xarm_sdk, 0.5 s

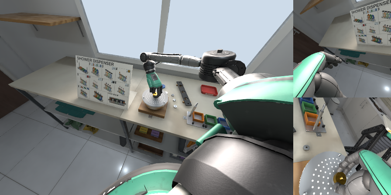R 431 -338 121, 1 -1 -100, -99 10 -1, 21, tips 15 28 124, 23 63 125, 6 66 125, -10 43 56, -22 42 51. L 380 196 391, 0 0 -100, -100 0 0, 96, tips 15 12 123, 21 -106 124, 4 -106 125, -13 -107 122, -28 -104 102. Base. Head -32 45. Camera 82 -43 556, 58 -37 -72, -53 -85 2
right.set_servo_cartesian([430.7, -338.1, 121.5, -179.5, -0.5, -95.8])
right.set_gripper_position(188)
right.move_thumb(14.7, 28.3, 123.8)
right.move_index(23.5, 63.2, 125.2)
right.move_middle(5.6, 65.8, 125.0)
right.move_ring(-10.0, 43.1, 55.6)
right.move_little(-21.9, 42.0, 51.1)
left.set_servo_cartesian([380.0, 195.9, 391.3, -180.0, 0.0, -90.0])
left.set_gripper_position(850)
left.move_thumb(15.1, 12.0, 123.1)
left.move_index(21.1, -105.7, 124.2)
left.move_middle(4.0, -106.2, 125.3)
left.move_ring(-12.5, -106.9, 121.6)
left.move_little(-28.1, -104.4, 102.2)
base.move(0.0, 0.0, 0.0)
head.move(-31.9, 45.0)

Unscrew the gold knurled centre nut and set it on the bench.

right.set_servo_cartesian([430.8, -338.1, 121.4, -179.7, -0.6, -101.8])
right.set_gripper_position(175)
right.move_thumb(14.7, 27.2, 123.8)
right.move_index(23.5, 64.2, 125.2)
right.move_middle(5.6, 67.0, 125.2)
right.move_ring(-10.4, 42.6, 55.8)
right.move_little(-21.2, 41.1, 51.8)
left.set_servo_cartesian([380.4, 196.3, 391.1, -180.0, 0.0, -90.0])
